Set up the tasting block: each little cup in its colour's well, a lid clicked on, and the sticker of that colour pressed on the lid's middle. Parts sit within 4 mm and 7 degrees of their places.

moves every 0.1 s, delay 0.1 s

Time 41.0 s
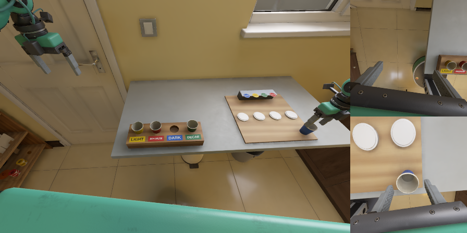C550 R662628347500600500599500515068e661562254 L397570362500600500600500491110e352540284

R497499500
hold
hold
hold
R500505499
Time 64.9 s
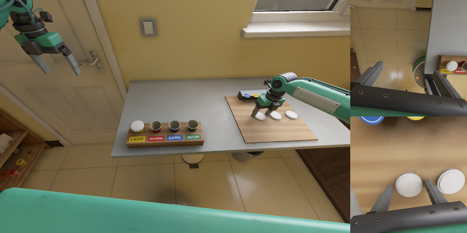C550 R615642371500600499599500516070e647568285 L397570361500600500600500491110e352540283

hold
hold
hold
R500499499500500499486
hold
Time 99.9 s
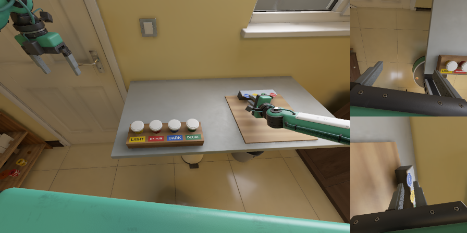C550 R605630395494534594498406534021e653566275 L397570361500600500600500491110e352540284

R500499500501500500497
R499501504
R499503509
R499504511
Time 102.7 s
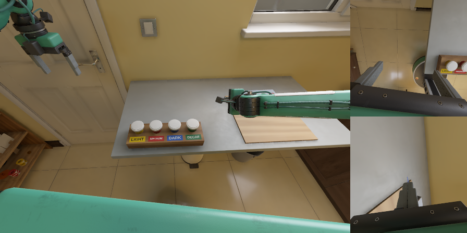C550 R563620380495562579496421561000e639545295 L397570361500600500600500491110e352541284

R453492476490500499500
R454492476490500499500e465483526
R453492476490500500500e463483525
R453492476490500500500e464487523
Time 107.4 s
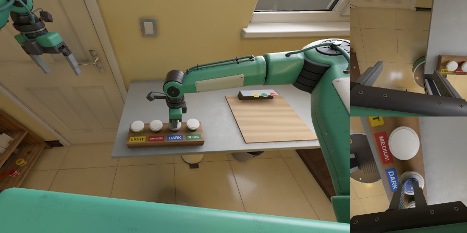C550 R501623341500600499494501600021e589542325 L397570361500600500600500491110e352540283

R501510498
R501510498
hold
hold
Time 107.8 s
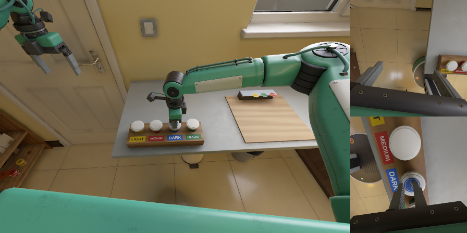C550 R501624341500600498494502600020e589544326 L397570362500600500600500491110e352540284

hold
R501503498
R503497499
R513488504502500500500
R526481509505500500500
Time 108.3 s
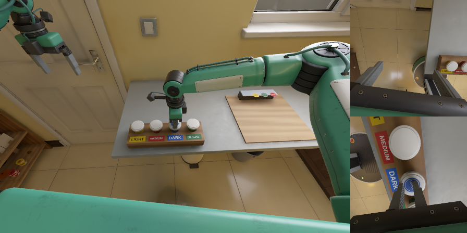C550 R502623341500600498494503600020e589543325 L397570361500600500600500491110e353540283

R535485513509500500500e531486488
R540494516512500501500e533489486
R543499520515500501500
R544501521517500501500
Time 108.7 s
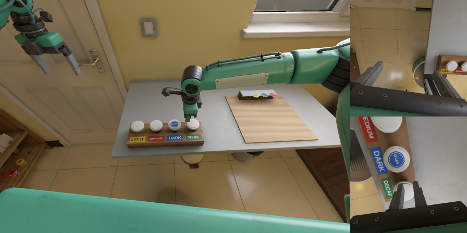C550 R517619348499599513494487599020e602538320 L397570361500600500600500491110e352540283

R546502521517500500500
R549503521517500500500
R550504521516500500500e538505475
R549504521514500501500e535505474
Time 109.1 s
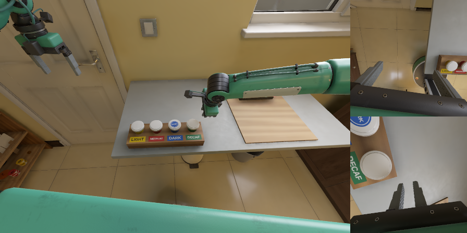C550 R537621358498593538494462592020e620539311 L397570361500600500600500491110e352540283

R549504521514500501500
R549504521514500500500
R551505521514500500500
R550504520514500500500
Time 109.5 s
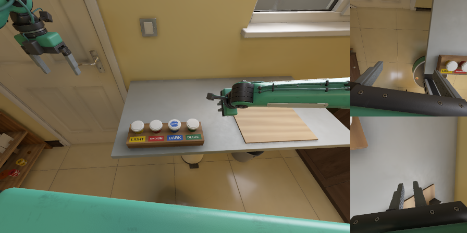C550 R558622369496583556495444582020e635543298 L397570361500600500600500491110e352540283

R550504520514500500500e524515472
R550504520514500501500e522514472
R549503520515500501500
R550504520516500501500
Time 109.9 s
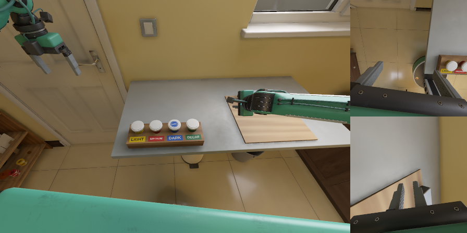C550 R582625380495566575496425566020e650552282 L397571361500600500600500491110e352540283

R548503520516500501500
R548503520517500500500
R545502519518500500500
R540502516517500501500
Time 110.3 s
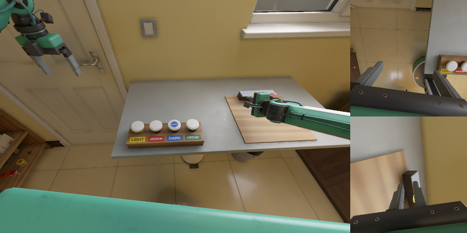C550 R600627388494549587496413549020e654560273 L397571361500600500600500491110e352540283

R538504514512500501500
R535506513507500500500e500514496
R525505511
R514505507502501500500
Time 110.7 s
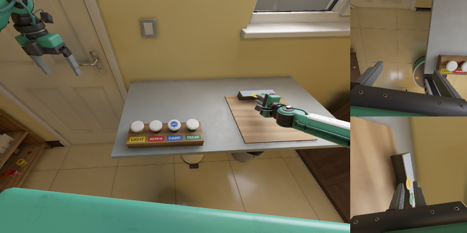C550 R616629395494535593497406535020e656569267 L397570361500600500600500491110e352540284

R506502503
hold
R500498499500500500500
hold
R500499500
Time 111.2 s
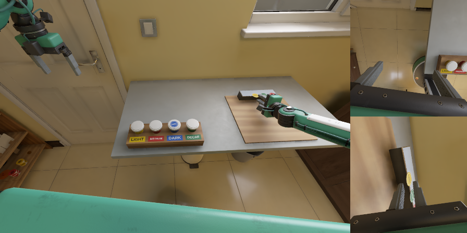C550 R618630397494534594498406534020e656571268 L397570361500600500600500491110e352540283

R499500504
R498501508500500500497
R498503509
R498503508
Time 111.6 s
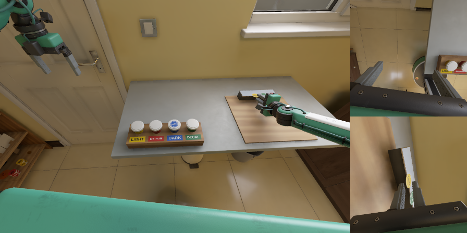C550 R618631399494534594498406534017e655572269 L397570361500600500600500491110e352540283

R499501505
R500499503
hold
hold
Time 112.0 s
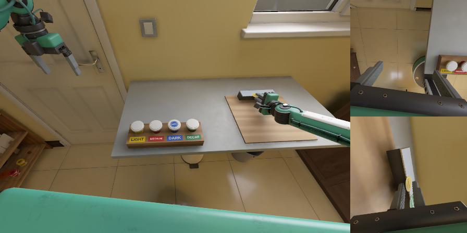C550 R618632402494534594498406534017e653573272 L397570361500600500600500491110e352540283

R500499499500500500483
hold
hold
hold
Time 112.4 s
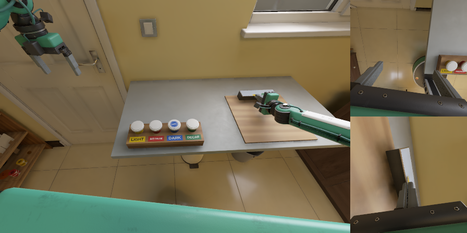C550 R618631402494534594498406534000e654573272 L397570361500600500600500491110e352540283

R499502498
R500498498
R499492498
R492488496
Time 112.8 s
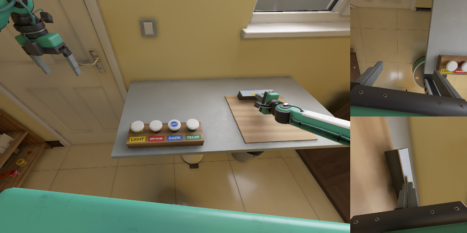C550 R618630402494534594498406534000e654573272 L397571362500600500600500491110e352540283

R482486493499500500500
R469488489497500500500
R457490486495500500500
R451492484492500500500e493480518
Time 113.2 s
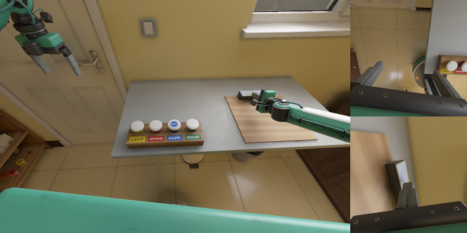C550 R607625398494537593498407537000e654568273 L397570361500600500600500491110e352540283

R449493482491500500500e490479522
R449494482491500499500
R449495482492500499500
R450495483492500500500
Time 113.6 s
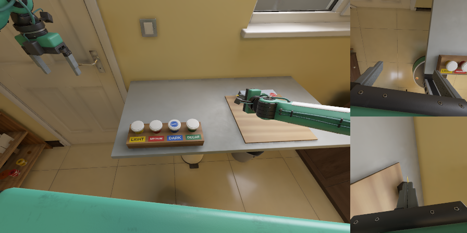C550 R585623390495549587497413549000e650560281 L397570361500600500600500491110e352540283

R450495483492500500500e481490529
R449495482493500500500e478490530 Le501500502
R449495482493500500500e475491530 Le501500502
R450496482493500500500e472493531
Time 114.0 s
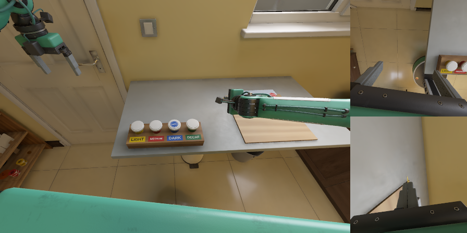C550 R563621382495558581496419558000e642556292 L397571361500600500600500491110e352540283

R450495482493500500500e469494531
R449495482493500500500e467492531
R449494482493500500500
R449494482493500500500
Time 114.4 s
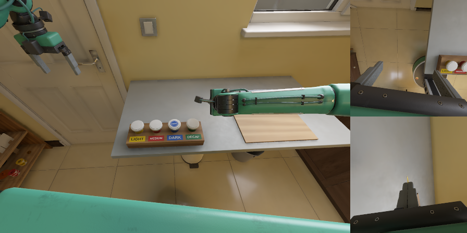C550 R541619374496567574496426567000e630552305 L397570361500600500600500491110e352540283

R450496481493500500500
R450495481493500500500e459495525
R450494482493500500500e457494523
R450494482493500500500e455496521
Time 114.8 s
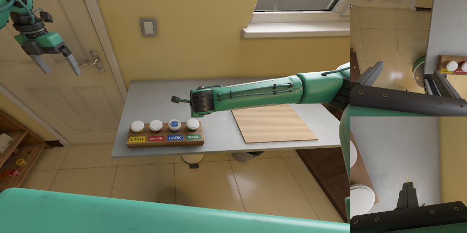C550 R519617366496574567496433574000e612550317 L397570361500600500600500491110e352540283

R449494481493499500500e453499519
R451495481493500500500e453500516
R451495481492500500500e453499513
R450495481492500500500e451502511
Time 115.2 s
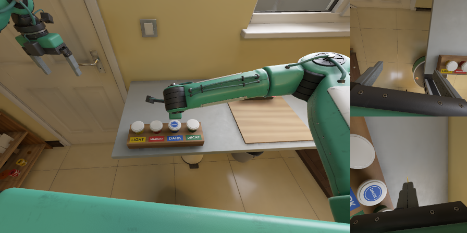C550 R494615357497582557495443582000e586548326 L397570361500600500600500491110e352540283

R451495481492500500500e452501508
R451496480491500500500
R451496480490500500500
R455497482493500500500
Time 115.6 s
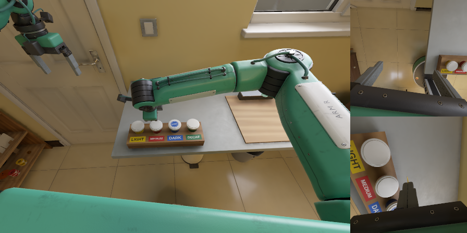C550 R475613350498589546495454588000e570549328 L398570361500600500600500491110e353540283

R460498484496500500520
R473500489
R484502493
R494502497500500501500
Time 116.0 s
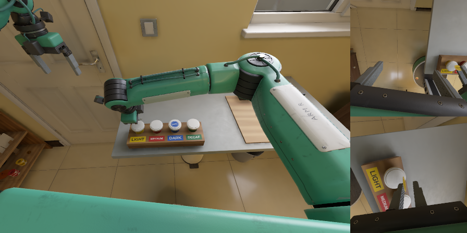C550 R460613344499591541495459591020e554551328 L398570361500600500600500491110e353540283

hold
hold
hold
hold
hold
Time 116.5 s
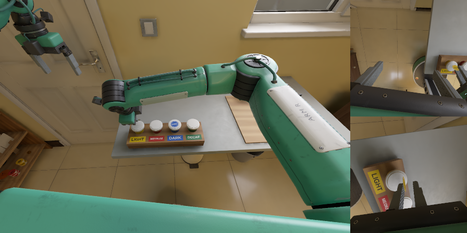C550 R458614344498591541495459591020e552552328 L398570361500600500600500491110e353540283

hold
R501503499
R501507499499499500500
R501508498497499500500
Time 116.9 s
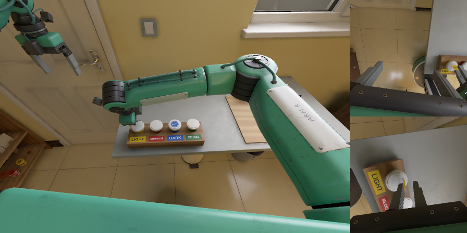C550 R458615344498591541495459591020e552552328 L398570361500600500600500491110e353540283

R501506496494500500500
R501506493489500500500
R501506492486500500500e499509500 Le501500502
R501506492485500499500
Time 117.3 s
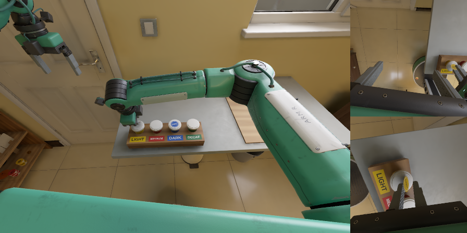C550 R459619342498596529494471596020e552556328 L398570361500600500600500491110e353540283

R501505493487500499500
R501504495491500500500
R502502496495500500500
R502500497497500500500
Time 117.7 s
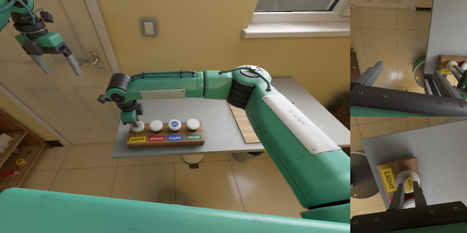C550 R459621340499599512494488599020e552560328 L398571361500600500600500491110e353540283

R501499498499500500500
hold
hold
hold
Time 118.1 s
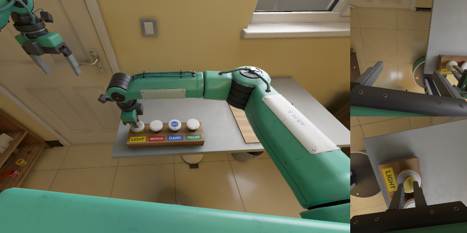C550 R459621340500599510494489599020e552560328 L398570361500600500600500491110e353540283

R501500499498500500500
R501502498496500500500
R501504497494500500500
R501505496492500500500
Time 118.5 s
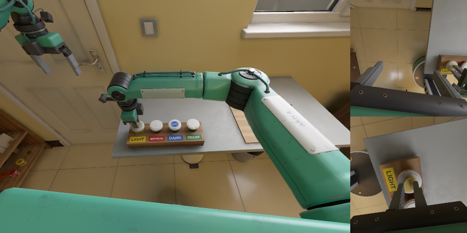C550 R459622340500600506494494600020e552561328 L398570361500600500600500491110e353540283

R501506496493500500500
R501507496495500500500
R501509497
R501509498
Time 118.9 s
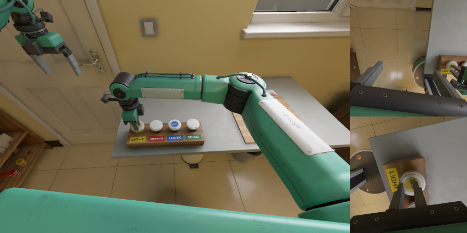C550 R458624339500600497494503600020e551565328 L398570361500600500600500491110e352540284

R501510499
R501510499499500499500
hold
hold
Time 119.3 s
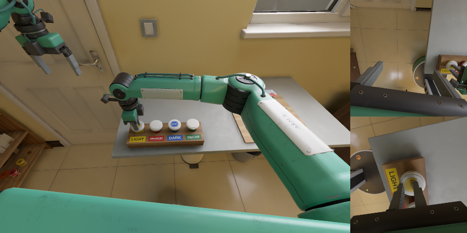C550 R458624339500600498494502600020e550565328 L398570362500600500600500491110e352540284

R502503498
R504496499
R514487503501500500500
R527480506504500501500e525484504
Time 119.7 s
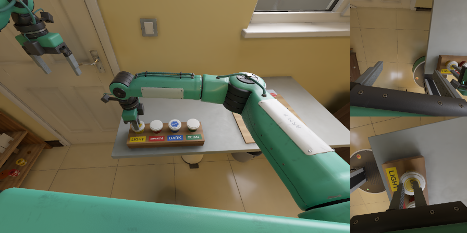C550 R460623339501600497494503600020e551565327 L398571362500600500600500491110e353540283

R540483510508500501500
R549491514511500501500
R552496517512500500500
R552499517513500500500
